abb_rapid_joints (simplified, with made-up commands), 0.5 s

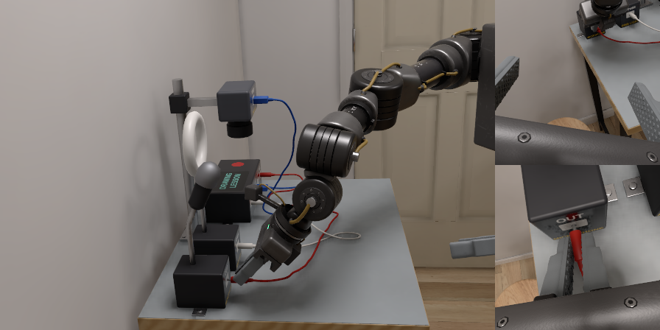R joints 88 -14 -103 30 -72 -31 -14, 751 -70 51, 57 -35 -74, -53 -85 0, 10. L joints 22 49 -7 134 -52 -19 -126, 523 219 182, 71 -66 -25, -69 -59 -42, 110. Torso joints 647. Camera 1039 743 578, -34 -87 -35, -92 38 -7
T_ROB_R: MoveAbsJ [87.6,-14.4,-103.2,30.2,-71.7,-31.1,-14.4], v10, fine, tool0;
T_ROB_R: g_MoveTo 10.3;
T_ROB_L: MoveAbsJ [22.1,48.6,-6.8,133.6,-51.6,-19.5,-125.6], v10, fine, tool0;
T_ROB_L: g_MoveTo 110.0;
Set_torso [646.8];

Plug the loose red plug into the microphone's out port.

T_ROB_R: MoveAbsJ [86.8,-16.1,-104.2,22.6,-67.9,-28.7,-20.5], v80, fine, tool0;
T_ROB_R: g_MoveTo 0.0;
T_ROB_L: MoveAbsJ [22.3,48.4,-7.0,133.3,-51.7,-19.5,-125.7], v10, fine, tool0;
